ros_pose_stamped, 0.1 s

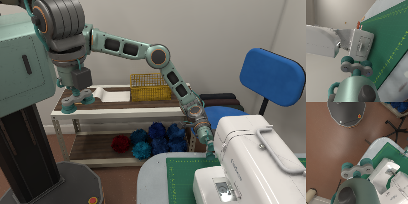R 486 32 1083, 0 0 -100, 0 100 0, 40. L 675 369 802, 73 -68 -7, -4 5 -100, 40. Camera 888 -170 1367, -55 62 -55, 75 67 0
right_pose: {position: {x: 0.4860, y: 0.0317, z: 1.0828}, orientation: {x: 0.000, y: -1.000, z: 0.000, w: 0.000}}
right_gripper: {position: 0.0400}
left_pose: {position: {x: 0.6750, y: 0.3693, z: 0.8024}, orientation: {x: -0.289, y: 0.671, z: -0.625, w: 0.275}}
left_gripper: {position: 0.0400}

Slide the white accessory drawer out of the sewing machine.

right_pose: {position: {x: 0.4858, y: 0.0313, z: 1.0829}, orientation: {x: 0.000, y: -1.000, z: 0.000, w: 0.000}}
left_pose: {position: {x: 0.6777, y: 0.3665, z: 0.7991}, orientation: {x: -0.291, y: 0.661, z: -0.632, w: 0.281}}
